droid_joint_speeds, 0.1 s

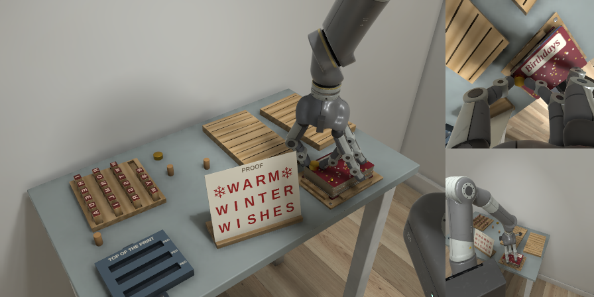R joints 15 21 -46 131 14 43 101, 277 -328 67, 0 0 -100, -98 21 0, 19, tips 0 -23 175, 30 104 173, 0 19 177, -30 102 174. Torso joints 698. Base. Camera 445 464 692, 5 -80 -60, -100 -4 -2

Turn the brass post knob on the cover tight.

[-0.02, 0.00, -0.03, 0.00, 0.02, 0.00, 0.12, 0.98, 0.000, 0.000, 0.000, 0.000, 0.000, 0.000, 0.000, 0.000, 0.000, 0.000, 0.000, 0.000, 0.000, 0.000, 0.000, 0.00]
